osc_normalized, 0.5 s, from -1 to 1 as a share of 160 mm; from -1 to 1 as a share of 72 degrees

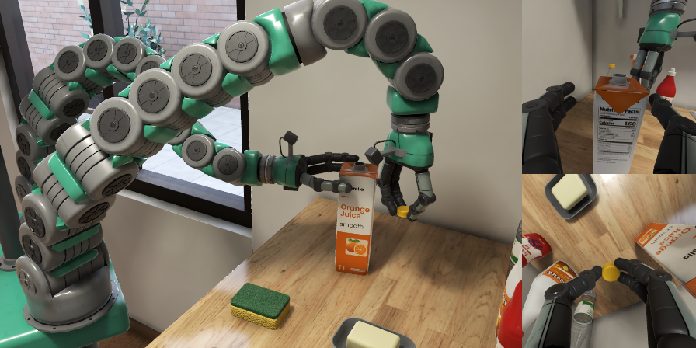R 607 -561 190, 5 -3 -100, -2 100 -3, 17, tips 0 -17 145, 12 16 146, -12 18 146. L 591 -415 203, 74 -67 4, -67 -74 2, 106, tips 0 67 145, 12 -56 147, -12 -56 147. Camera 69 -1089 578, 40 82 -41, 89 -45 -2

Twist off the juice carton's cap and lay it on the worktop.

[0.009, -0.113, -0.753, 0.021, 0.029, -0.043, 0.98, 0.000, 0.000, 0.000, 0.000, 0.000, 0.000, 0.000, 0.000, 0.000, -0.299, 0.266, -0.011, 0.000, 0.000, 0.000, -0.71, 0.000, -0.072, 0.012, 0.000, 0.000, 0.000, 0.000, 0.000, 0.000]
